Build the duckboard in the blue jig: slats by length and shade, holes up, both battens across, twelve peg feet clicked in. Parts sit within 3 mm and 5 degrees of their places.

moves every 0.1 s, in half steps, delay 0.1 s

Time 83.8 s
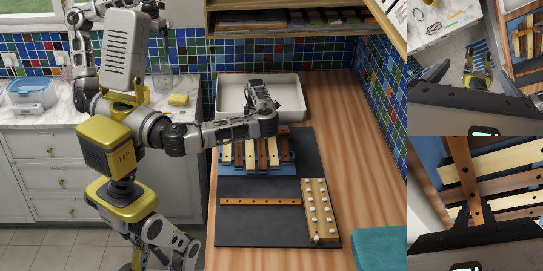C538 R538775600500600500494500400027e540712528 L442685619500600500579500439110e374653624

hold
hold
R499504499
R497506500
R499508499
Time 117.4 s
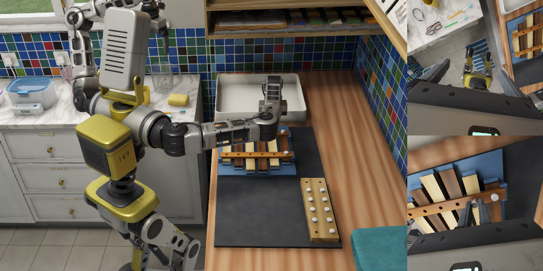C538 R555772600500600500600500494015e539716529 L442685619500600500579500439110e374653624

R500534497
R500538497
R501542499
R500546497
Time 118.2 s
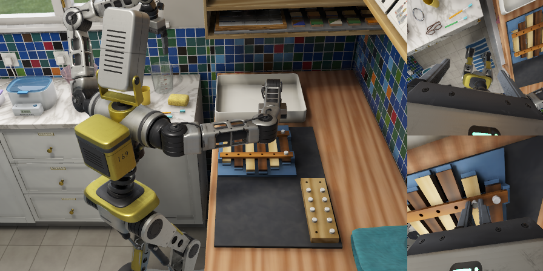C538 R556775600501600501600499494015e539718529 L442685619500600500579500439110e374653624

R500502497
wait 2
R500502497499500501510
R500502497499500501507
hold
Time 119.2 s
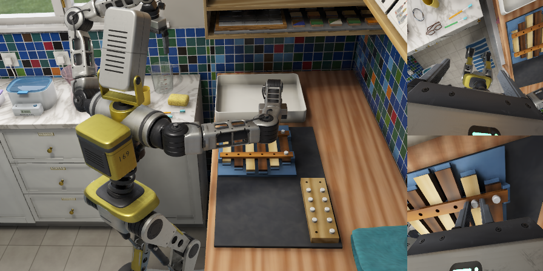C538 R556776599500600500600500494022e540718529 L442685619500600500579500439110e374653624

R501478496
R505460483
R513462450
R523478416500500500506
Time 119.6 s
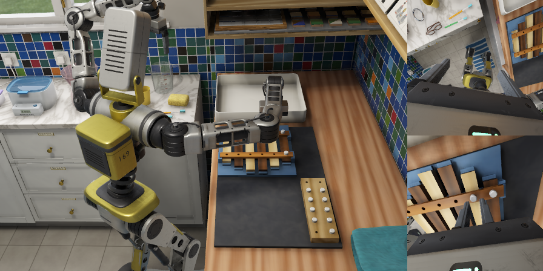C538 R556770596500600500600500494022e540716527 L442685620500600500579500439110e374653624

R530490401
R529494398
R528498399
R528500399
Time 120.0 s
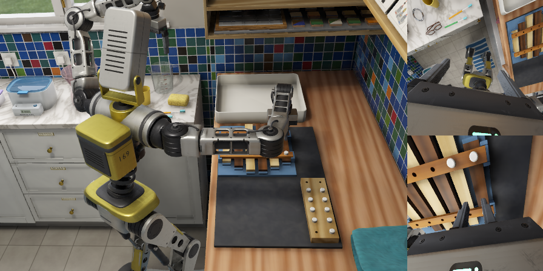C538 R562768574500600501600500494028e541715507 L442685619500600500579500439110e374653624

R529502398
R529502398
R528500399
R528500399
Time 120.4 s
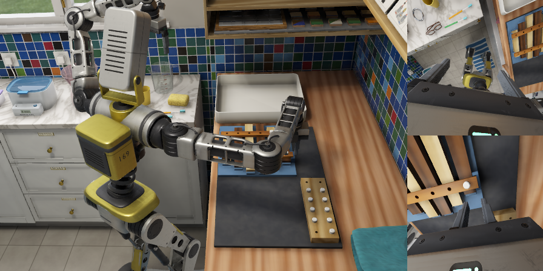C538 R568768551500600501600500494028e536715489 L442685619500600500579500439110e374653624

R529502398
R528502399
R527506401
R526512408
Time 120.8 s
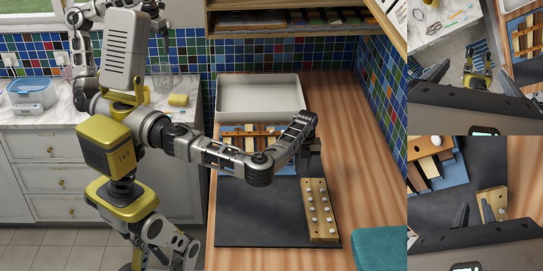C538 R574768531500600501600500494028e529715474 L442685619500600500579500439110e374653624

R520520429
R513524455
R507520480
R502514494
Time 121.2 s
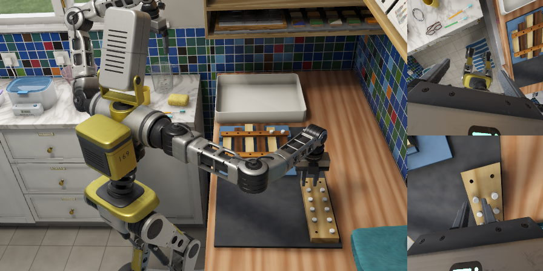C538 R578772515500600501600500494028e524714467 L442685619500600500579500439110e374653624

hold
hold
hold
R499512501
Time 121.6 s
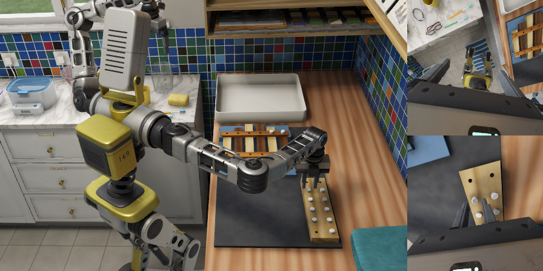C538 R578774515500600500600500494028e524714467 L442685619500600500579500439110e374653624

R499524501500498500500
R501524501
R501516501
R500510500
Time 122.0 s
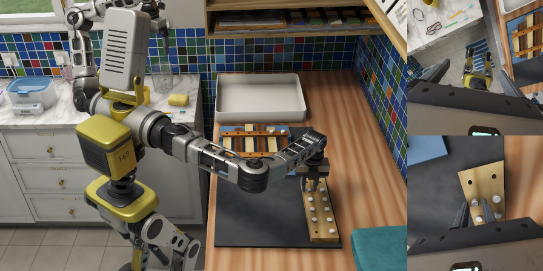C538 R578778515500600500600500495028e524714467 L442685619500600500579500439110e374653624

hold
R500500500
R500498500500500500472
R500500500
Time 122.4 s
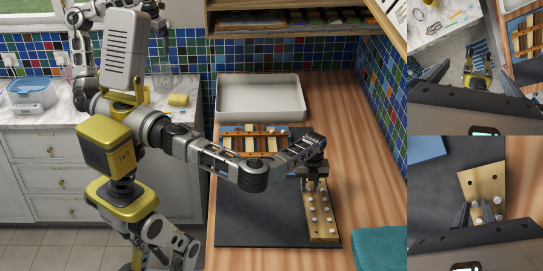C538 R578779515500600500600500495022e524714468 L442685619500600500579500439110e374653624

hold
hold
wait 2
R500478500
R500452500
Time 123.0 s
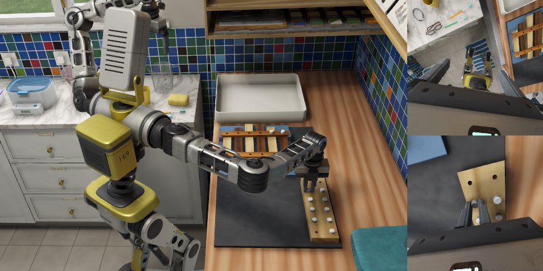C538 R578778515500600500600500495015e524714468 L442685619500600500579500439110e374653624

R499430504
R495420512
R480434538
R467456567
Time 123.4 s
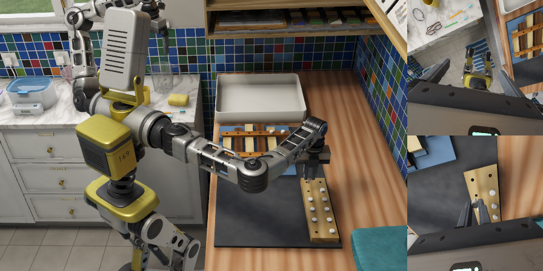C538 R577763517500600501600500495015e524714467 L442685619500600500579500439110e374653624

R460476582
R456488586
R456494586
R456498586e527496545 Le500500500
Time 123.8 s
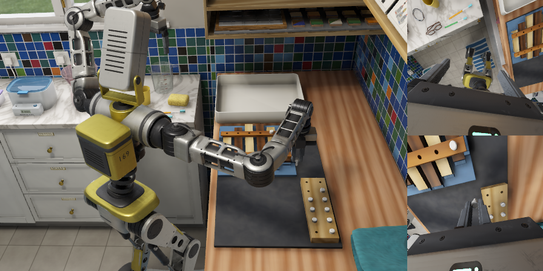C538 R568758535500600500600500495015e529714474 L442685619500600500579500439110e374653624

R456504586e526492549
R458506586
R460514582
R463520574
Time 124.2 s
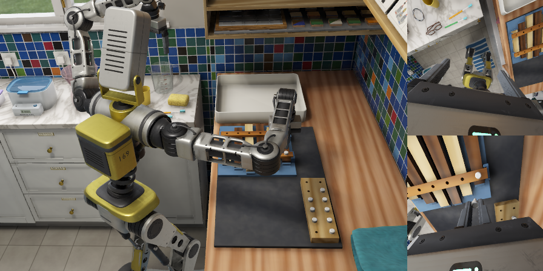C538 R559759554500600500600500495015e535713485 L442685619500600500579500439110e374653624

R472528553
R485530529
R494524510
R499514501
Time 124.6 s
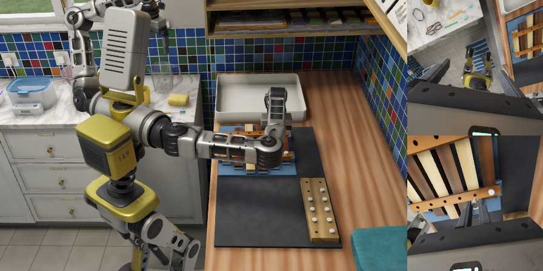C538 R554765564500600500600500495015e538715494 L442685619500600500579500439110e374653624

R500506500
hold
hold
R501508499
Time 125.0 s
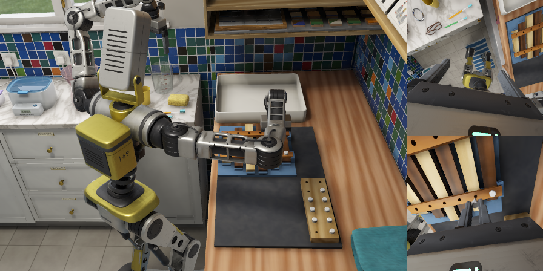C538 R554766565500600500600500495015e538715494 L442685619500600500579500439110e374653624

R503516500500502500500
R503520500
R501520501
R500520500
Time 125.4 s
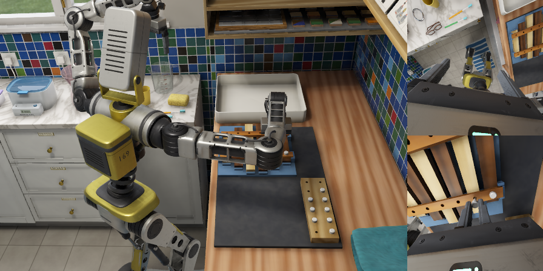C538 R554769564500600500600500494015e538716494 L442685619500600500579500439110e374653624

R500518500
R500518500
R500520500
R500526500
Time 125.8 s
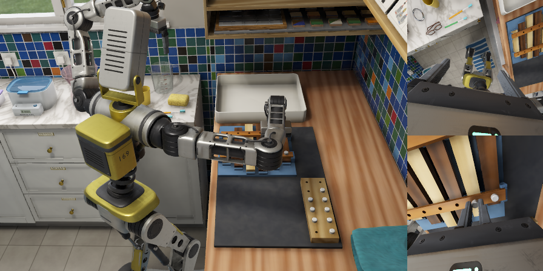C538 R554773565500600501600500494015e538717494 L442685619500600500579500439110e374653624

R500528500
R501532499
R501536499
R501540499
